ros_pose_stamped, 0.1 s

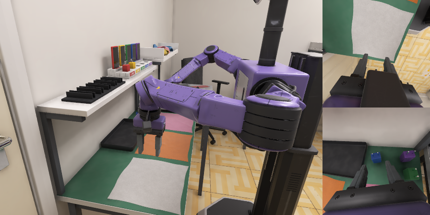R 620 -272 807, 68 18 -71, 26 -96 0, 52. L 454 315 882, 1 0 -100, -100 2 -1, 48. Base. Camera 310 873 1254, 18 -92 -35, -98 -19 2
right_pose: {position: {x: 0.6205, y: -0.2717, z: 0.8072}, orientation: {x: -0.917, y: -0.123, z: -0.375, w: 0.050}}
right_gripper: {position: 0.0523}
left_pose: {position: {x: 0.4542, y: 0.3149, z: 0.8818}, orientation: {x: -0.700, y: 0.714, z: -0.002, w: 0.004}}
left_gripper: {position: 0.0483}
base: {forward: 0.0000, left: 0.0000, turn_left: 0.000}

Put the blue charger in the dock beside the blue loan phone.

right_pose: {position: {x: 0.6425, y: -0.2672, z: 0.7940}, orientation: {x: -0.916, y: -0.123, z: -0.378, w: 0.051}}
left_pose: {position: {x: 0.4542, y: 0.3150, z: 0.8817}, orientation: {x: -0.700, y: 0.714, z: -0.002, w: 0.004}}
